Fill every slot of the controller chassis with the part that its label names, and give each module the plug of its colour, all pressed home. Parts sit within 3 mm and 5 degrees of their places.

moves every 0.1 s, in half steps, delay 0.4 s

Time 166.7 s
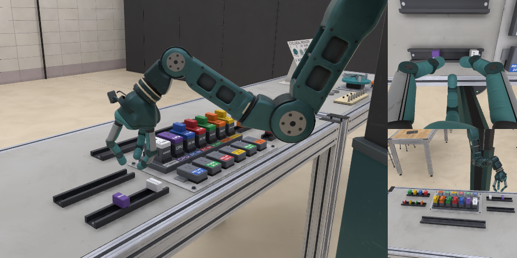C518 R465584443486598513593509535031t500476652i520512652m479512653e551554436

hold
hold
hold
R502516500
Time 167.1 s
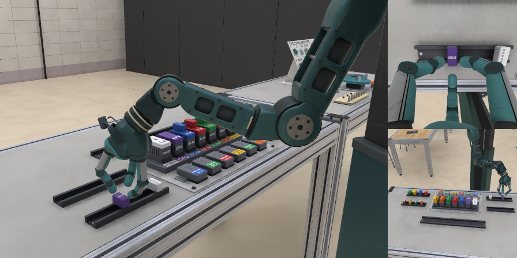C518 R463596435485598513593510535031t500476652i520512652m479512653e553554433

R502530500t500503500i498499500m503498500
R502534500502498500500t500505500i496498500m505497500
R500526500t500505500i496497500
R500516498500500502500t500505500i496497500m505497500
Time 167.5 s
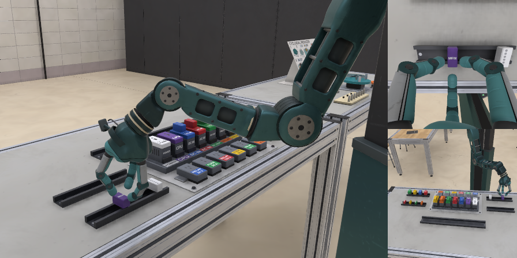C518 R462596435484598513593510535031t500476652i520512652m479512653e553554433

R500508500t500501499i499499499m502499499
Rt500515492i480489488m519489488
Rt500528482i465480472m533481472
Rt500536474i458476459m538478462
